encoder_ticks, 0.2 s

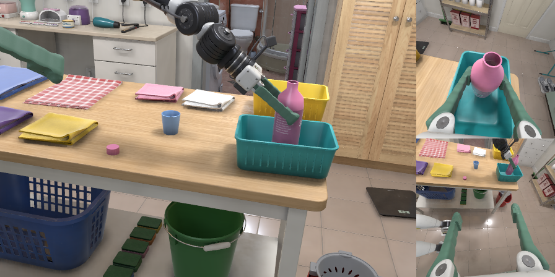R joints 124 44 -72 143 -54 -2 -85, 404 -20 1160, 17 75 -64, 95 4 30, 124. L joints 114 70 -104 94 -21 -23 -75, 741 549 961, 79 5 -61, 6 -100 0, 61. Torso joints 440. Camera 733 -414 1302, -18 89 -41, 97 22 5
3455,2548,1232,3678,1429,2021,1082,124,3341,2845,862,3115,1806,1786,1195,61,440

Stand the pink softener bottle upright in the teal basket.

3455,2549,1232,3678,1430,2022,1081,124,3303,2833,855,3099,1852,1784,1184,52,440
